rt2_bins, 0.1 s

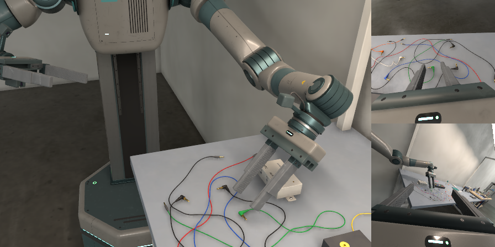R 540 -172 214, 53 85 -7, 81 -48 34, 128. L 833 183 44, 19 -67 -72, -96 -27 0, 50. Camera 1389 -68 564, -85 18 -50, 21 98 0

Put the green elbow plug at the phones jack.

0 128 128 128 128 128 128 0 129 127 124 128 128 128 219
